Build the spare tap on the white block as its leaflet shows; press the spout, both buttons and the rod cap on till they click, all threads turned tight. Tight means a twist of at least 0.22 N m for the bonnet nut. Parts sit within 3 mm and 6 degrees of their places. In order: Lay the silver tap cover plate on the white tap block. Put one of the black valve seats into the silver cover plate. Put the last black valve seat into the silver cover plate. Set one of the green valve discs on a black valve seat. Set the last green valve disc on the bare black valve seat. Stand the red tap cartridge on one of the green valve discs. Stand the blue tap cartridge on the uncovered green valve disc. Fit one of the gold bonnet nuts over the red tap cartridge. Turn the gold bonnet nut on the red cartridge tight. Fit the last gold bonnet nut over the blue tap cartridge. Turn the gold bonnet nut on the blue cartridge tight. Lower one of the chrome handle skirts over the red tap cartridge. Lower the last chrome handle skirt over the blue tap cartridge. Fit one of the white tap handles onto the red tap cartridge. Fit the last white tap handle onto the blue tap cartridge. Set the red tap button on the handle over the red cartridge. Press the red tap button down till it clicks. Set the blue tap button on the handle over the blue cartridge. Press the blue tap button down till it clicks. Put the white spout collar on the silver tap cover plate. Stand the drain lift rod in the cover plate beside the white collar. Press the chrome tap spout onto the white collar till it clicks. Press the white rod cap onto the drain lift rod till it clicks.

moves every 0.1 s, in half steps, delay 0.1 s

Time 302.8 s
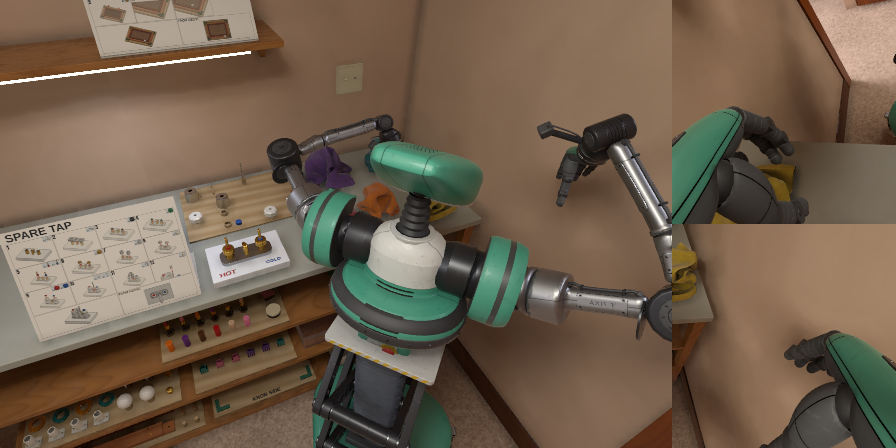C541 R633634437500600500543500590096t515488623i521606624m504606625r487607622l472604602e644632346 L559689515501600500414501551043t515482625i524424626m506425625r490460566l479461560e462654502

hold
hold
E504499
E520497
E547492
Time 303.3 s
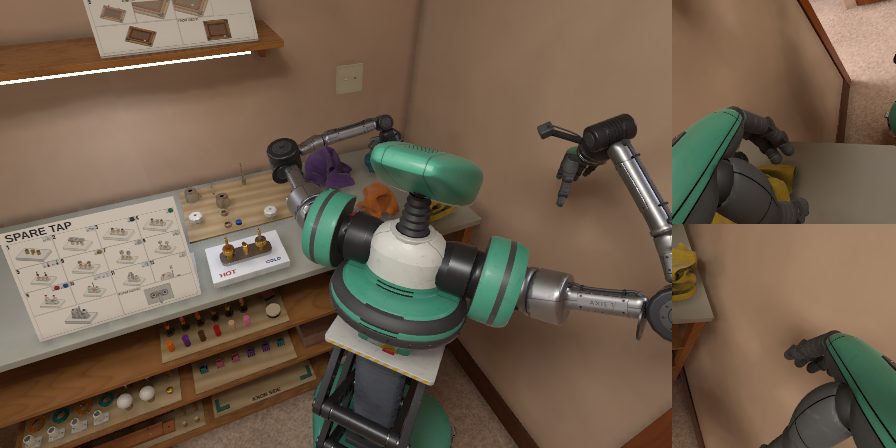C541 R633634437500600500543500590096t515488623i521606624m504606625r487607622l472604602e644632346 L559689515501600500414501551043t515482625i524424626m506425625r490460566l479461560e462654502

E580487
E612482
E639478
E657475
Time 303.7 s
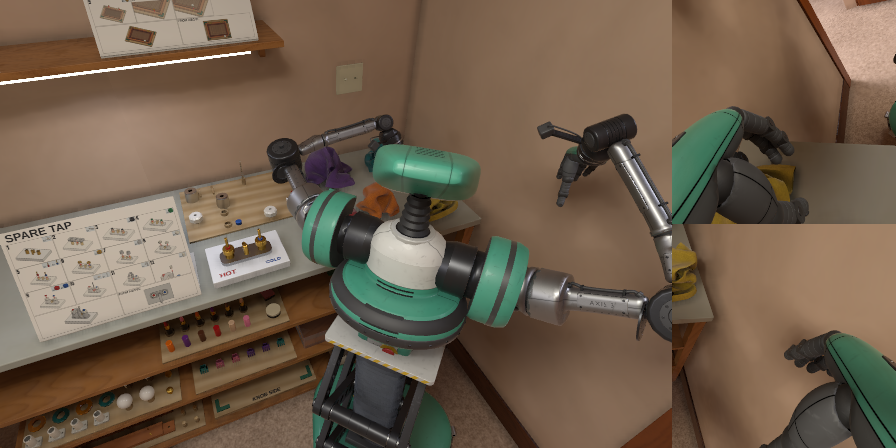C541 R633634437500600500543500590096t515488623i521606624m504606625r487607622l472604602e644632346 L559689515501600500414501551043t515482625i524424626m506425625r490460566l479461560e462654502

E666473
E664473
E654475
E634479
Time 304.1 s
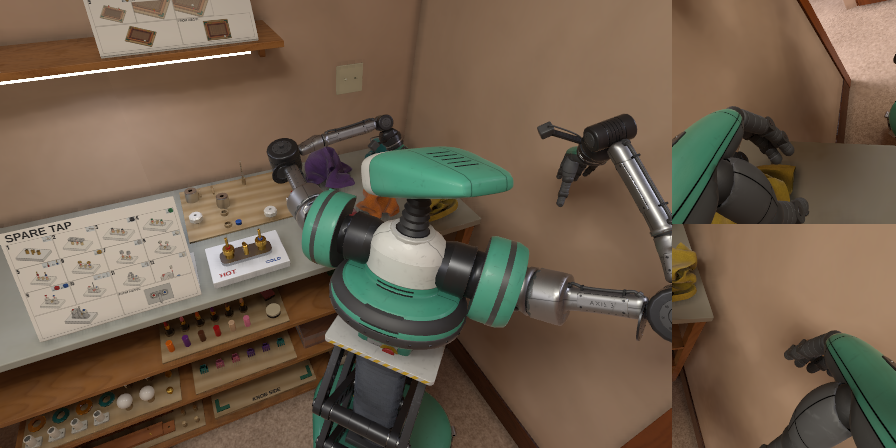C541 R633634437500600500543500590096t515488623i521606624m504606625r487607622l472604602e644632346 L559689515501600500414501551043t515482625i524424626m506425625r490460566l479461560e462654502

E606483
E571489
hold
hold
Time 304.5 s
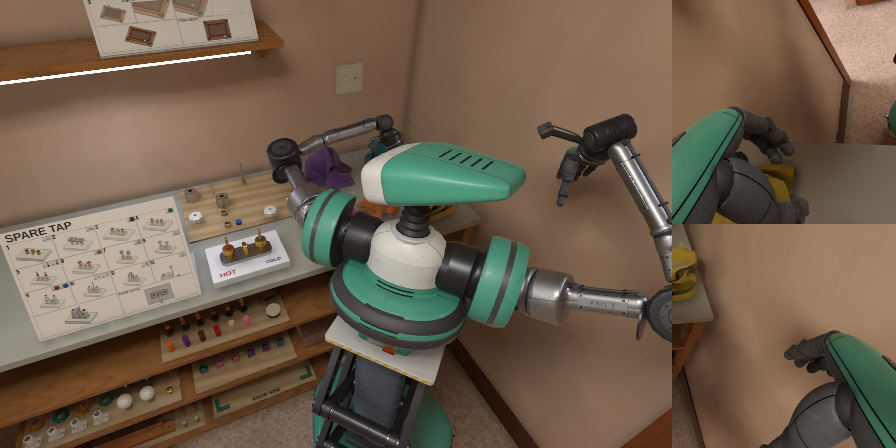C541 R633634437500600500543500590096t515488623i521606624m504606625r487607622l472604602e644632346 L559689515501600500414501551043t515482625i524424626m506425625r490460566l479461560e462654502

hold
hold
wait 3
L500494500500498500500t500505500i500495500m500495500
L497488500500494500500t500508500i500492500m500491500
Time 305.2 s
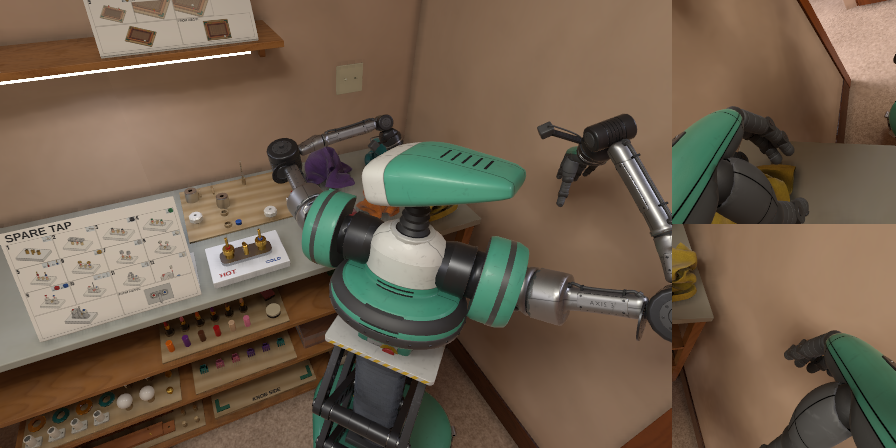C541 R633634437500600500543500590096t515488623i521606624m504606625r487607622l472604602e644632346 L559689515501600500414501551043t515482625i524424626m506425625r490460566l479461560e462654502

L484484502500486500500m500492500
L468486503500480500500
L449490508500472500500m500499500
L431496510500466500500
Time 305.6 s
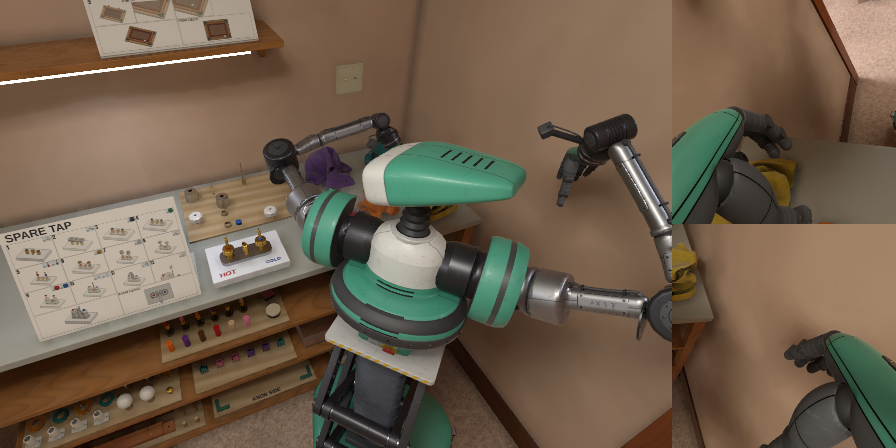C541 R634634437500600500543500590096t515488623i521606624m504606625r487607622l472604602e644632346 L555686516501600500409501542058t515490625i524417626m506416625r490460566l479461560e455654498

L413502513500458500500
L402506514500452500500
L393508516498448501500
L389506517498446501500
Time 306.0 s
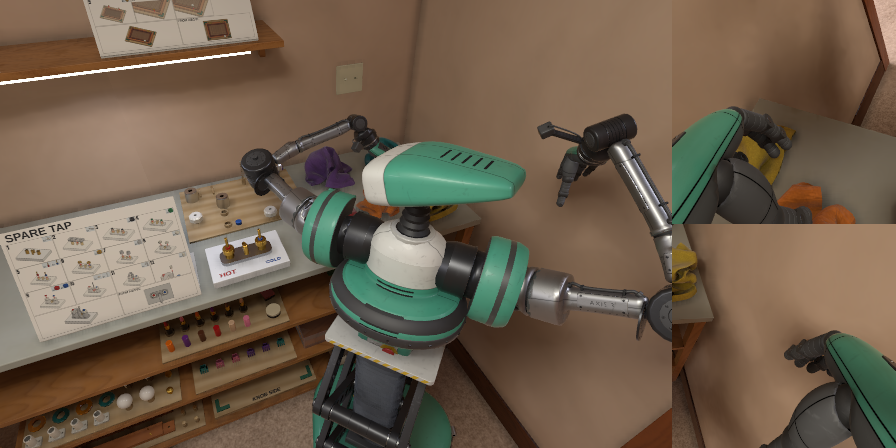C541 R633634437500600500543500590096t515488623i521606624m504606625r487607622l472604602e644632346 L540686518502600501401501517059t515490625i524416626m506416625r490460566l479461560e443658489

L387506518498444501500
L387506518501444502500
L389508517501444502500e453530411
L389506517498444501500e462532414
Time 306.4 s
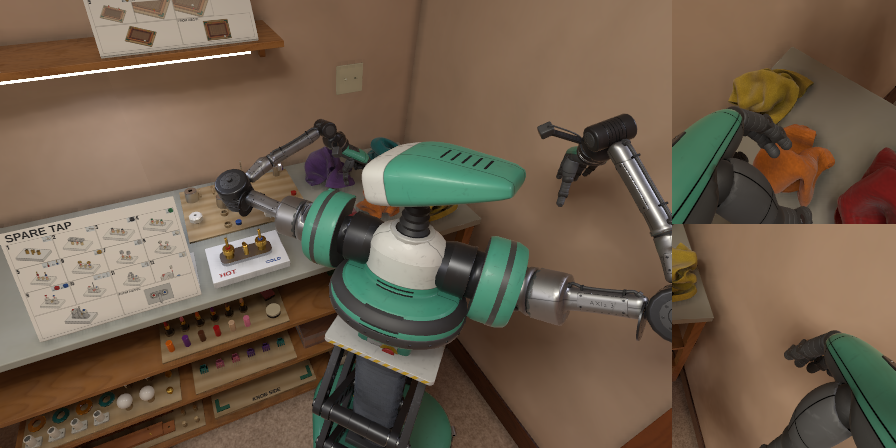C541 R633634437500600500543500590096t515488623i521606624m504606625r487607622l472604602e644632346 L514688523501600501404501473059t515490625i524416626m506416625r490460566l479461560e426665465

L387506518498444501500e473532418
L387506518500444503500e478526422
L387508518500444503500
L387510518500444500500
